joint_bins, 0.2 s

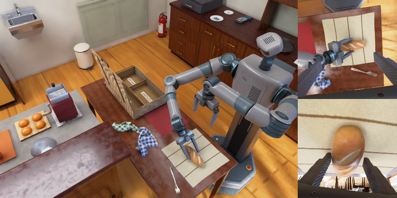R joints 62 34 -87 96 95 -48 -38, 558 -4 28, -8 65 -75, -99 0 11, 78. L joints 113 14 -89 99 -67 92 -94, 522 -25 398, 0 0 -100, 0 100 0, 128. Torso joints 793. Base. Camera 1257 481 1403, -39 -58 -71, -82 58 -1

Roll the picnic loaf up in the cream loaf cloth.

132 131 130 133 130 125 131 155 125 134 127 131 125 128 125 250 128 128 128 128
